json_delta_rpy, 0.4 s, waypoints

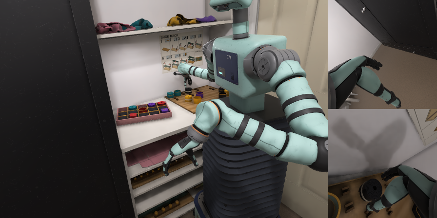R 5 -770 74, 0 1 -100, -71 -70 -1, 71, tips 13 -2 104, 18 81 105, 3 81 106. L 416 309 163, 0 0 -100, -100 0 0, 81, tips 13 10 103, 18 -89 104, 3 -90 105. Base. Camera 554 799 590, -18 -90 -40, -97 24 -9

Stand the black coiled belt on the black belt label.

{"right": {"position": {"x": -5.7, "y": -4.4, "z": -3.2}, "rotation": {"roll": -0.1, "pitch": 0.2, "yaw": -0.5}, "thumb": {"thumb_x": -0.4, "thumb_y": -1.0, "thumb_z": 0.0}, "index": {"index_x": -0.1, "index_y": 0.5, "index_z": -0.1}, "middle": {"middle_x": 0.0, "middle_y": 0.2, "middle_z": 0.0}}, "left": {"position": {"x": 0.1, "y": 0.1, "z": 0.0}}, "base": {"forward": 0.0, "left": -0.2, "turn_left": 0.0}}
